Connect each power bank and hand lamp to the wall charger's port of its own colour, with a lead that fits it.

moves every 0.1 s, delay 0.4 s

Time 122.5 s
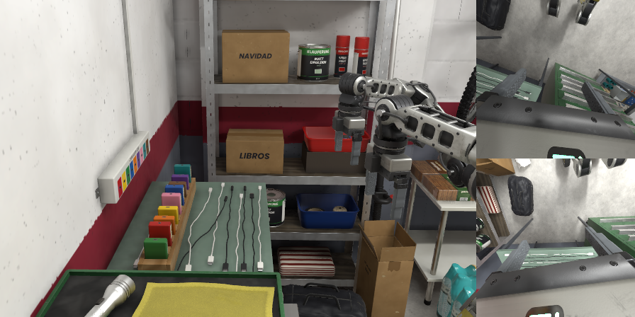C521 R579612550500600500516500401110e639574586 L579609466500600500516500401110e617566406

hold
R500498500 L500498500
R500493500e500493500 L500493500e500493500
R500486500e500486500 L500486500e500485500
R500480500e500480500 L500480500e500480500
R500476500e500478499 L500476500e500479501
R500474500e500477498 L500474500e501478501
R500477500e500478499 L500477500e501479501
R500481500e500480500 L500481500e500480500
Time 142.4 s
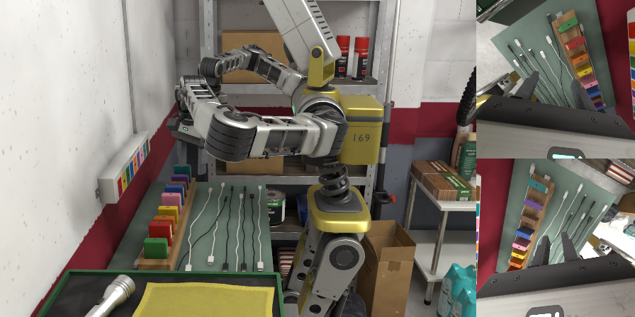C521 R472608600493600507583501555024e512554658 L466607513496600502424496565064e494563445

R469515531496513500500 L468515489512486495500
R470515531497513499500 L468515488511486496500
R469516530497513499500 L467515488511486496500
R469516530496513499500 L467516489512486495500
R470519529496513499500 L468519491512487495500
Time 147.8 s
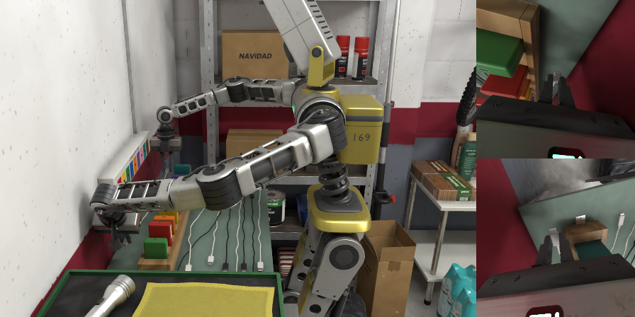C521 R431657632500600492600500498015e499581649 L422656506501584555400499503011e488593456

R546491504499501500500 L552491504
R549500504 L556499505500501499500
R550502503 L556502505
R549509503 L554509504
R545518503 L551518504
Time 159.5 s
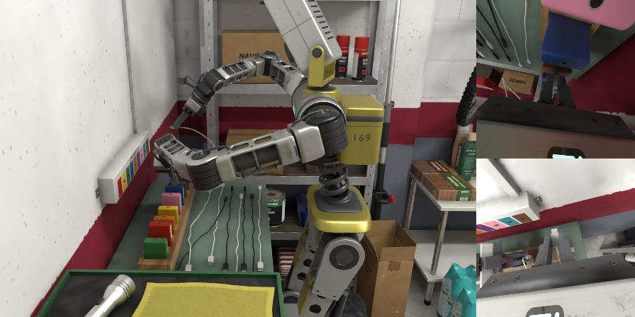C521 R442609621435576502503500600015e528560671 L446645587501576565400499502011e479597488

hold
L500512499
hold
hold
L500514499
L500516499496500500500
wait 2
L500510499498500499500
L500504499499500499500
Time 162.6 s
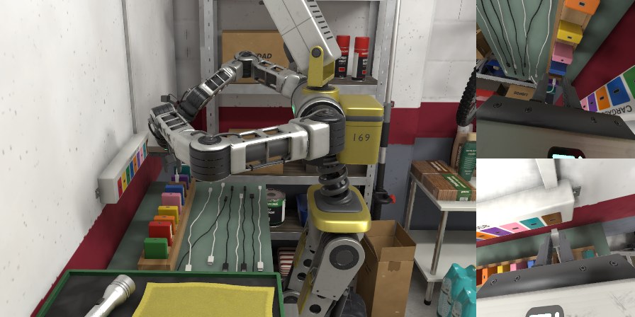C521 R430620599436577501502500600015e506558655 L450622549500589546400499502027e484577458

L506490467491500500500
L503493478494500500500
L501496488496500500500
L501499495
hold
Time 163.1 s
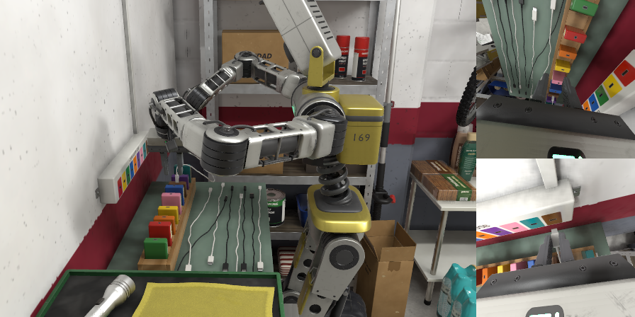C521 R430620599436577501502500600015e506558655 L455613521500597523400500502027e492569447

hold
hold
R492501501 L500500500
R484501501
R483501500
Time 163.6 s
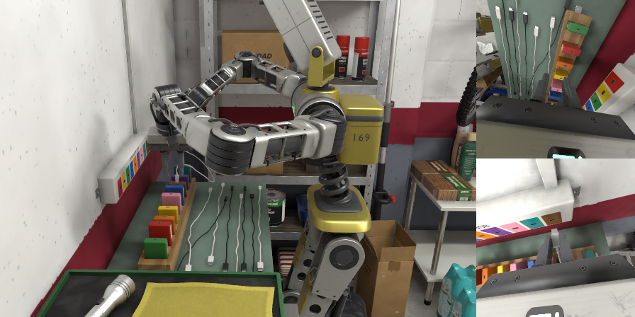C521 R430620599436577502502500600015e506558655 L456611514500599517400499502027e494568445

R487501500499500501500
R492500500
R494500500500500501500
hold
hold
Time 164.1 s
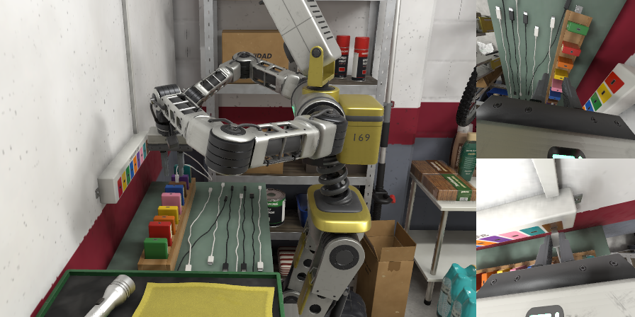C521 R425620600436577502502500600015e504559653 L456611514500599517400500502027e494568445

hold
hold
hold
hold
hold
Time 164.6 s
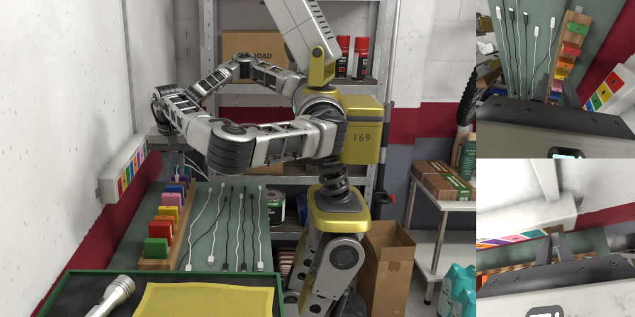C521 R425620600436577502503500600015e504559653 L456610514500599517400499502027e494568445

hold
R489500500500500502500
R484500500
R484500500
hold
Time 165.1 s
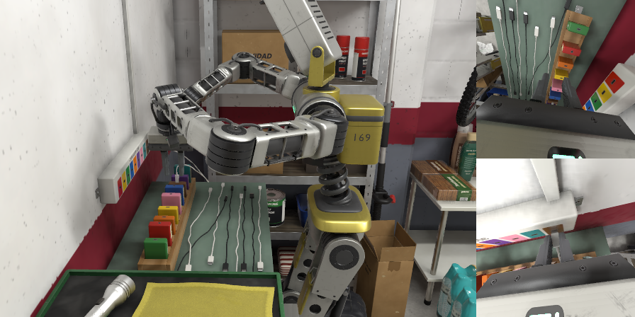C521 R425620600436577502503500600015e503559653 L456610514500599517400499502027e494568445

hold
R488500500499500504500
hold
hold
R486500500
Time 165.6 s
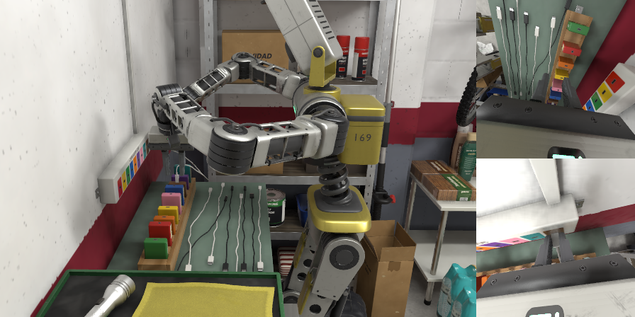C521 R423620600437577502503500600015e503559651 L456610514500599517400499502027e494568445

R485501500500500504500
hold
hold
R491500500500500502500
R496500500
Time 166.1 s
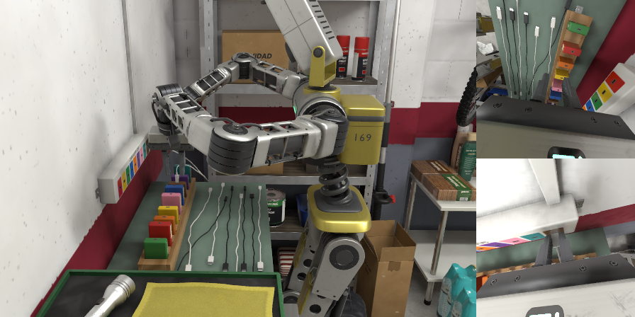C521 R423620600437577502503500600015e503559652 L456610514499599517400499502027e494568445

R498500500499500501500
R499500500499500501511
hold
hold
R500500500500500500500
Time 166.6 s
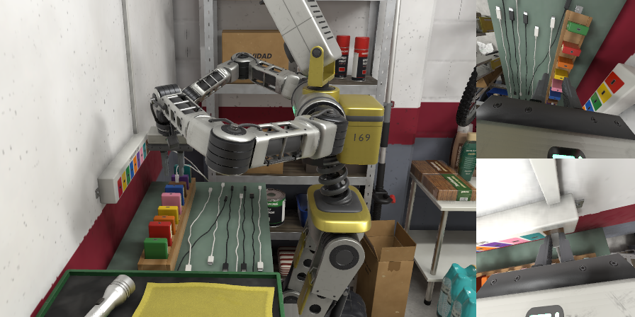C521 R423620600436577502503500600015e503559652 L456611514500599517400499502027e494568445

R502498500 L500500500
R509489500
R519479500500501500500
R527472503499506499500
R530472506498511498500
